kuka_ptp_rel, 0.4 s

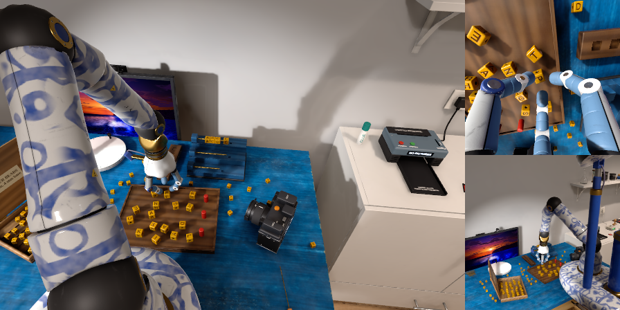R joints -33 43 -29 116 45 27 9, 488 60 59, 8 0 -100, 78 -62 7, 25, tips 0 -21 147, 17 10 146, -18 10 147. Torso joints 589. Base. Camera -78 -167 731, 73 3 -68, 7 -100 3

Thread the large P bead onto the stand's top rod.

PTP_REL {A1 4.71, A2 -1.63, A3 5.73, A4 -0.17, A5 -8.40, A6 -2.28, A7 -18.65}
GRIP(24.9)
